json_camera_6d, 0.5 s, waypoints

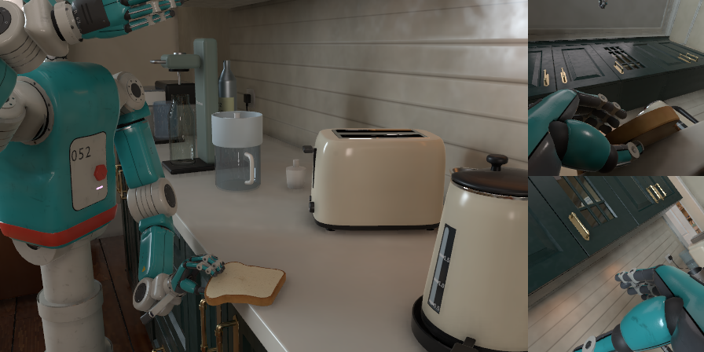R -123 -205 539, 72 -34 60, 65 3 -76, 63, tips 10 -8 81, 14 69 82, 3 70 83, -8 70 80, -19 69 68. L -80 170 764, 85 17 -50, -3 96 28, 23, tips 10 -16 83, 15 -49 84, 2 -49 83, -8 -48 81, -19 -48 72. Camera 371, 0 -96 -26
{"right": {"position": [-0.123, -0.205, 0.539], "rotation": [-0.247, -0.938, -0.242, 0.650, 0.025, -0.760], "gripper": 0.063, "thumb": [0.010, -0.008, 0.081], "index": [0.014, 0.069, 0.082], "middle": [0.003, 0.070, 0.083], "ring": [-0.008, 0.070, 0.080], "little": [-0.019, 0.069, 0.068]}, "left": {"position": [-0.080, 0.170, 0.764], "rotation": [-0.525, 0.226, -0.820, -0.029, 0.959, 0.283], "gripper": 0.023, "thumb": [0.010, -0.016, 0.083], "index": [0.015, -0.049, 0.084], "middle": [0.002, -0.049, 0.083], "ring": [-0.008, -0.048, 0.081], "little": [-0.019, -0.048, 0.072]}}

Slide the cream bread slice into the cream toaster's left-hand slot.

{"right": {"position": [-0.122, -0.205, 0.539], "rotation": [-0.247, -0.939, -0.241, 0.650, 0.024, -0.760], "gripper": 0.063, "thumb": [0.010, -0.008, 0.081], "index": [0.014, 0.069, 0.082], "middle": [0.003, 0.070, 0.083], "ring": [-0.008, 0.070, 0.080], "little": [-0.019, 0.069, 0.068]}, "left": {"position": [-0.080, 0.169, 0.764], "rotation": [-0.525, 0.226, -0.820, -0.029, 0.959, 0.283], "gripper": 0.008, "thumb": [0.011, -0.024, 0.083], "index": [0.014, -0.042, 0.083], "middle": [0.002, -0.042, 0.083], "ring": [-0.008, -0.043, 0.080], "little": [-0.019, -0.044, 0.072]}}
